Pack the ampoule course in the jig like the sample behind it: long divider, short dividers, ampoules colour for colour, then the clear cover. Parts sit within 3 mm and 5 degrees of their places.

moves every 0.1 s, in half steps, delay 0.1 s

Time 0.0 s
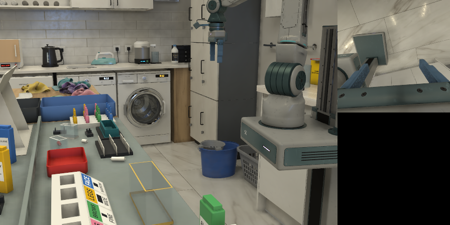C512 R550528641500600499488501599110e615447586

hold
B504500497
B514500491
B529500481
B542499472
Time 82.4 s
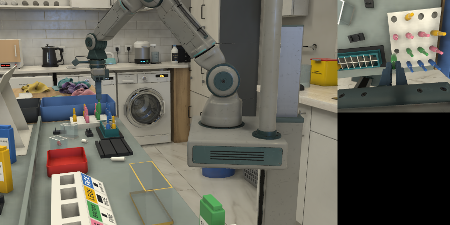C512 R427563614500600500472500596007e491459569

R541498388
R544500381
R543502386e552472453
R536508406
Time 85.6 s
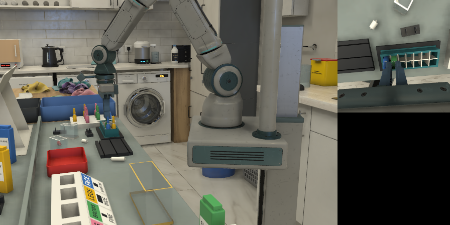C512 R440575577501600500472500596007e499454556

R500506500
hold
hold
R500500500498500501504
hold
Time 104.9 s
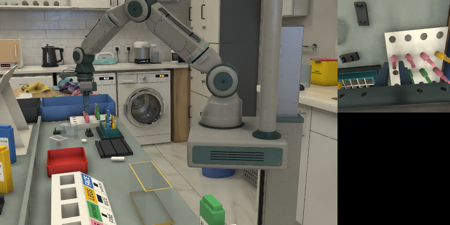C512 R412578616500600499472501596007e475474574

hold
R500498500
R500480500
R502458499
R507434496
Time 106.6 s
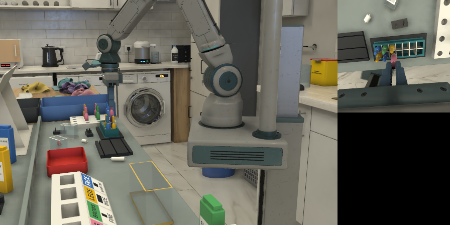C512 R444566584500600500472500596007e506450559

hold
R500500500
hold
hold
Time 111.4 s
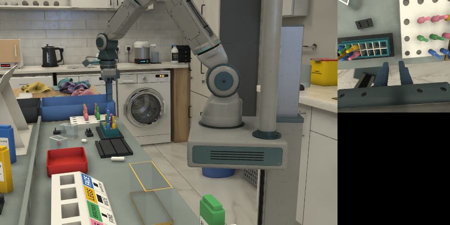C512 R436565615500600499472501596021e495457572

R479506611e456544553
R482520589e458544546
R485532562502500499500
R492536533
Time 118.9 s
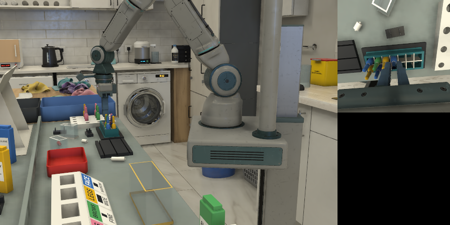C512 R437575587500600499472501596012e495456560

R498454509
R491462523500500500510
R482480550
R471494578
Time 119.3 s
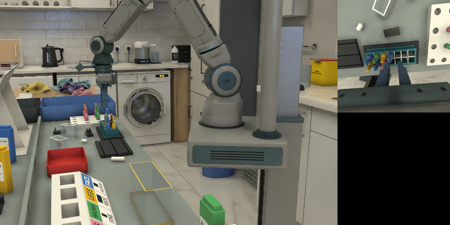C512 R435566592500600499472501596022e498454562

R462500601
R457500614e446540545
R456500619
R460504609
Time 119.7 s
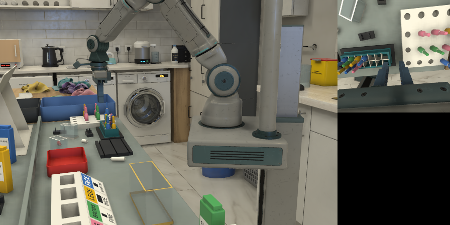C512 R427567612500600499472501596022e490459569

R467512589502500499500
R477520564
R486528533
R495528514
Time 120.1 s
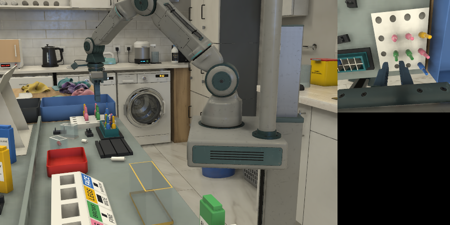C512 R421571629501600499471501596022e480470580

R499516502
hold
hold
hold
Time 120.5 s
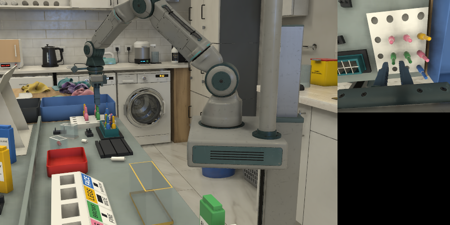C512 R421573630500600500471501596022e480470581

R502512499
R502524499
R502528499
R500520500
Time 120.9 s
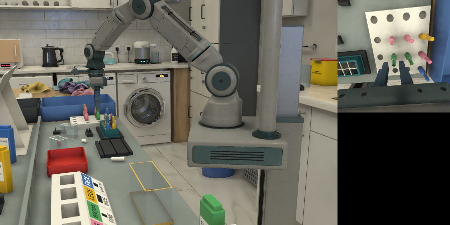C512 R421576630501600500471501596022e479471581

R500512500
R500508500500500500484
hold
hold
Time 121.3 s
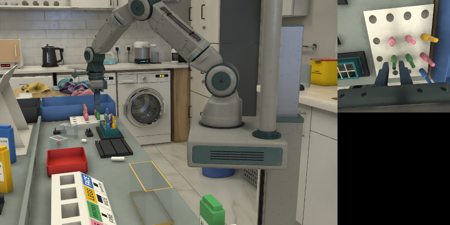C512 R421579629501600500471501596008e478472581

hold
R500496500
R500480500
R502458499
R505436495
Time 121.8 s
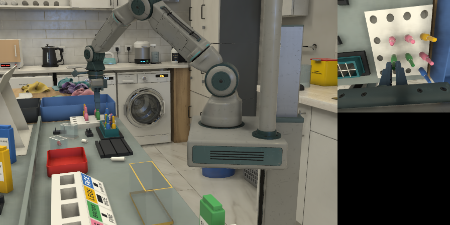C512 R421574629501600500471501596007e479471581

R508426483
R520444458
R534474433
R547494409e548456446
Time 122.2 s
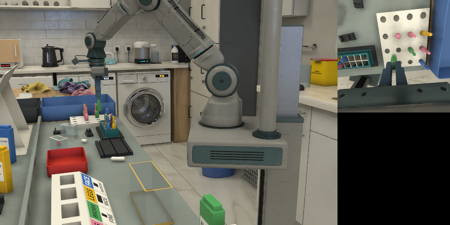C512 R425563621500600500471500596007e487462575

R553498393e555454442
R557500386e563456447
R556500390498500501500e563460455
R547506411
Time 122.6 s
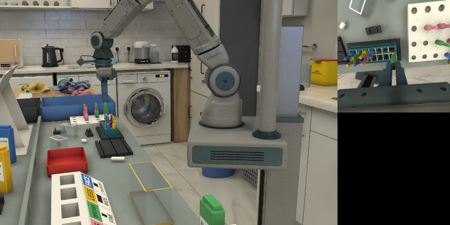C512 R437563599500600500472500596007e500453564

R534514433
R521524460
R510528481
R503520495
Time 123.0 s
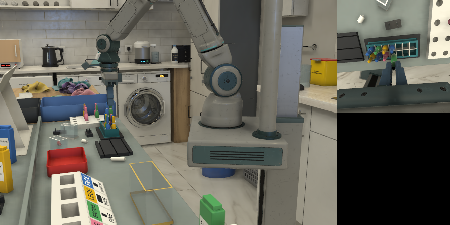C512 R442567589500600499472501596007e503451561

hold
hold
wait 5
R498502499
hold
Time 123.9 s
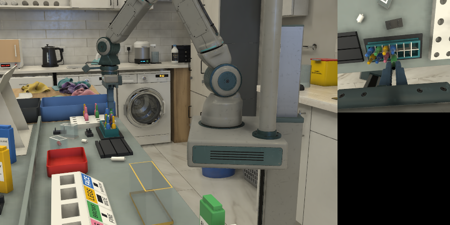C512 R442568589500600499472501596007e502452561

R498504501
R500504500
R500506500
R500508500
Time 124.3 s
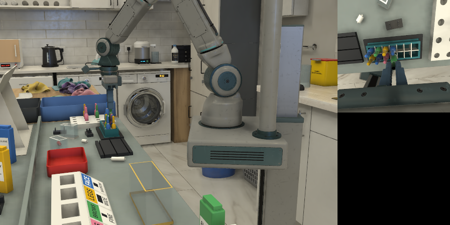C512 R442569589500600499472501596007e502452561

R500510500
R500512500
R500512500
R500512500
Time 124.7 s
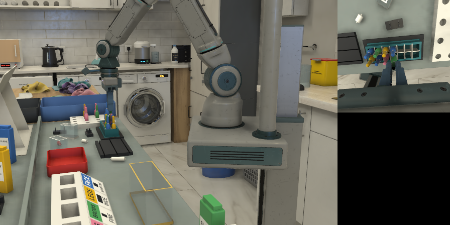C512 R442571589501600499472501596007e500453561

R500512500
R501510502
R501510502
R500510500
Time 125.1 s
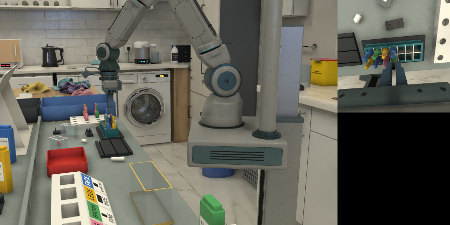C512 R442574589500600499472501596007e499454561

R500510500
R500510500
R500508500
hold
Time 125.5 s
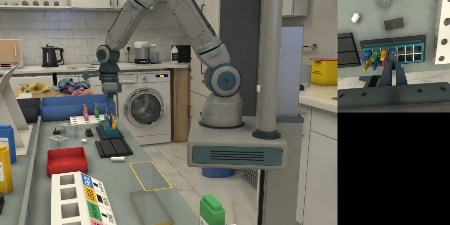C512 R442576589500600499472501596007e497455561

R499502498
hold
hold
R500500500500500500504
hold
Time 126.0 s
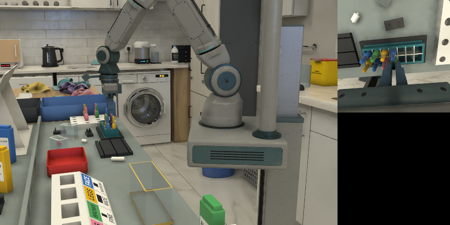C512 R442576589500600499472501596007e497455561

R500496500
R502480499
R501462502
R496458507
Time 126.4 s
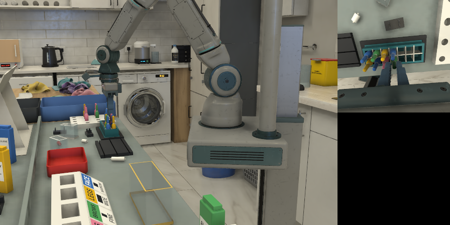C512 R442575589500600499472501596011e498454561

R484466519500500500510
R465482540
R446494564
R426500583
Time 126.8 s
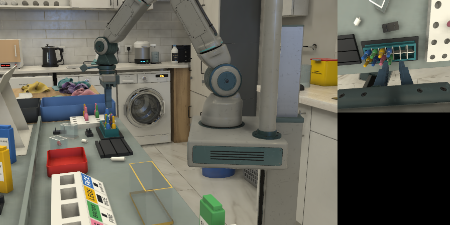C512 R438568593500600499471501596021e500453562

R417500596
R415500601
R415500596
R428504583
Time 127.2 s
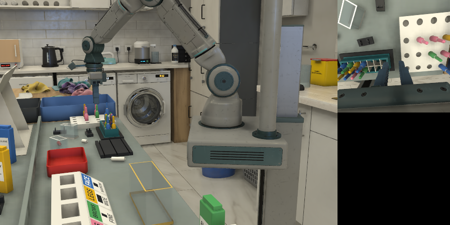C512 R422568612501600499471501596021e485464571

R444510564
R466520538502500501500e467540517
R484526517
R495520503
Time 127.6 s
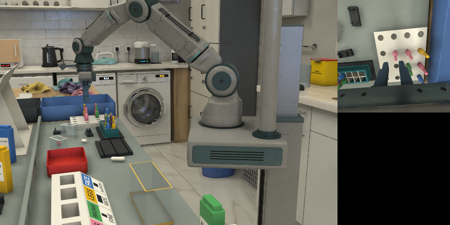C512 R410570625501600499471501596021e475475580

hold
hold
hold
hold
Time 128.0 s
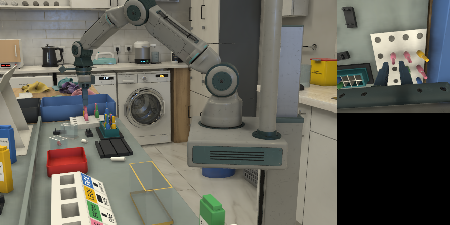C512 R409573626500600499471501596021e474476580

hold
R501512498
R501524498
R502528499
R501522502
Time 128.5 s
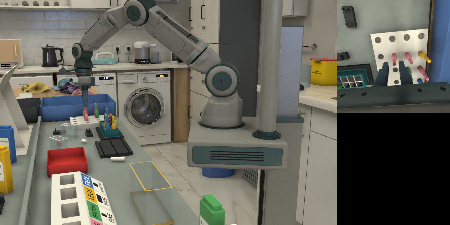C512 R409575625500600499471501596021e473477580

R500514500
R499506498500500500485
R500502500
hold
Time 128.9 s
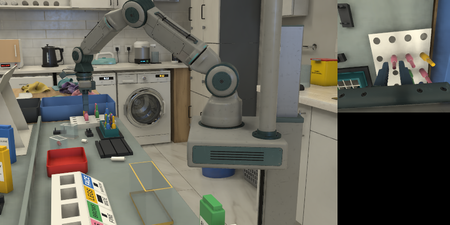C512 R409578625500600499471501596007e472478580

hold
R500496500
R500478500500500500497
R501452498500500500505
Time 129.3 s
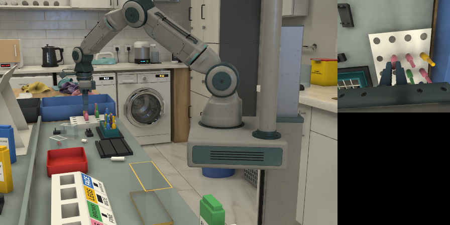C512 R409577626500600499471501596007e473478580

R512426484
R527416468
R548438440
R567472415
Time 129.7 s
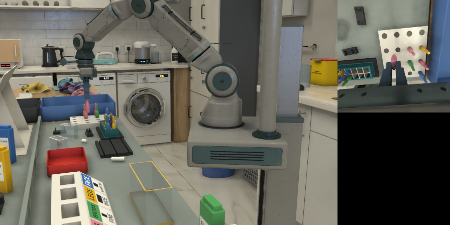C512 R415562619500600500471500596007e482467575

R577494399
R581502396
R573512409
R558522427
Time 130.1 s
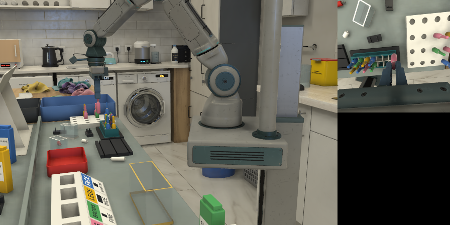C512 R429562600500600500471500596007e493457566

R532530457
R513534480e493504489
R505524495e488506493
hold
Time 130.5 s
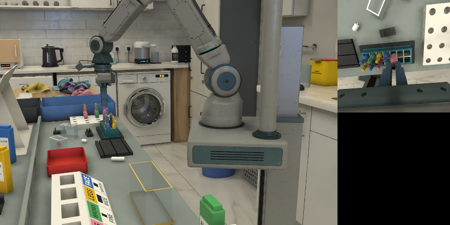C512 R435568592501600500472500596007e498454562

hold
hold
hold
hold
R500500500
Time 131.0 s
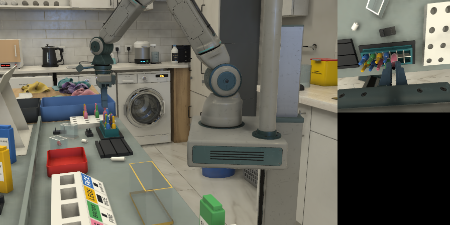C512 R436568592501600500472500596007e498455562

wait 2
R499500498
R497502497
R497504497
hold
R500504500
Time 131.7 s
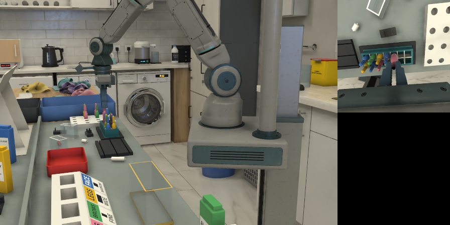C512 R435569592501600500472500596007e497455561

R500508500
R500510500
R501510502
R502510501
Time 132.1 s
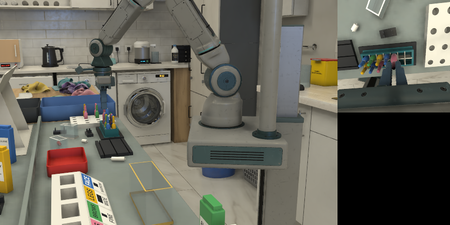C512 R435570592501600500472500596007e496455562

R500512500
R500512500
R500510500
R500510500
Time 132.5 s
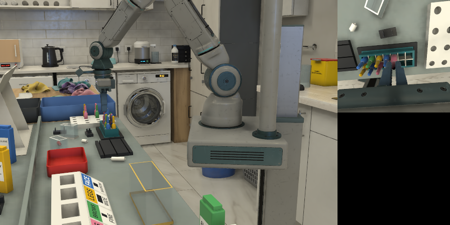C512 R435572592501600500472500596007e495456562

R500512500
R500512500
R500510500
R500508500
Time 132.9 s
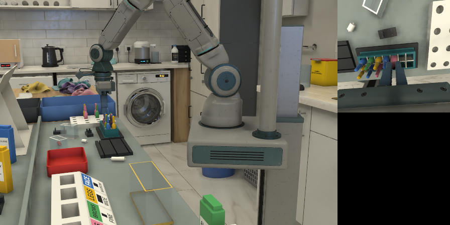C512 R435575592501600500472500596007e494457562

R500508500
hold
hold
R500502500498500501510
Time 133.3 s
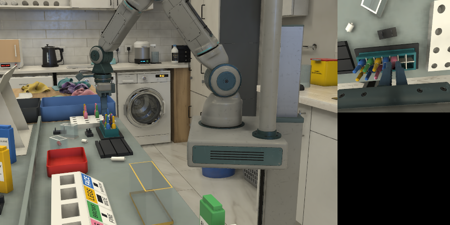C512 R435576592501600500472500596007e493458562

R500502500498500501505
R500502500500500500500
hold
R502496499
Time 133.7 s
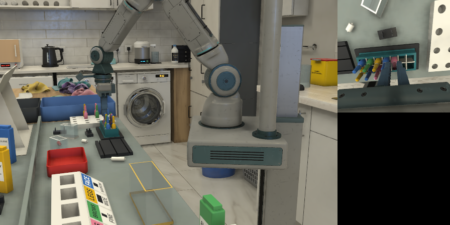C512 R435577592500600499472501596012e493458562

R500480500
R501462502
R499448513
R497444528500500500510
